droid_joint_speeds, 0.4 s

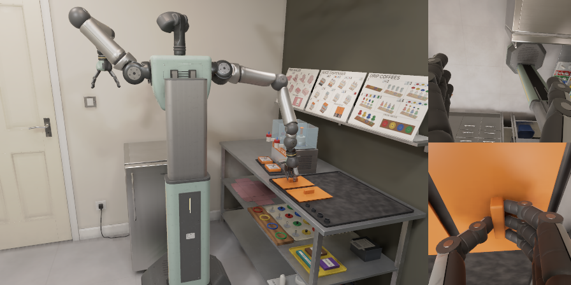R joints -28 85 -89 85 28 -10 89, -83 -648 40, 1 -17 -99, 100 2 1, 10, tips 0 -15 144, 23 12 146, 0 12 146, -23 12 146. L joints 0 137 9 120 -68 43 -137, 391 399 564, 0 0 -100, 0 -100 0, 126, tips 0 76 145, 23 -74 147, 0 -74 147, -23 -74 147. Torso joints 937. Base. Camera -1556 264 728, 93 -26 -27, -27 -96 1

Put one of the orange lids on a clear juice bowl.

[-0.05, 0.16, -0.03, 0.25, 0.09, -0.08, -0.04, 1.00, 0.000, 0.000, 0.000, 0.000, 0.000, 0.000, 0.000, 0.000, 0.000, 0.000, 0.000, 0.000, 0.00, 0.00, 0.00, 0.00, 0.00, 0.00, 0.00, 0.00, 0.000, 0.000, 0.000, 0.000, 0.000, 0.000, 0.000, 0.000, 0.000, 0.000, 0.000, 0.000, 0.000, 0.000, 0.000, 0.000]
